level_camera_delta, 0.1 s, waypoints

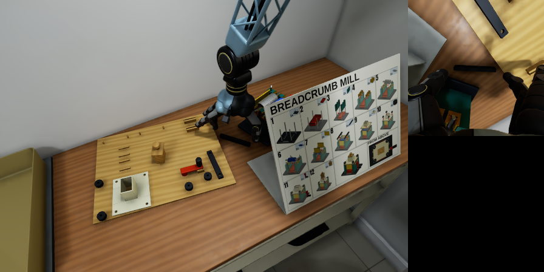R 59 595 553, -1 100 1, -90 -1 44, 125, tips 0 -75 176, 30 124 157, 0 73 179, -30 124 157. Base. Camera 653, -6 74 67, 100 8 0

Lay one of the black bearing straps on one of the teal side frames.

R501513500500500500501t500500500i500500500m500500500r500500499 B500500500
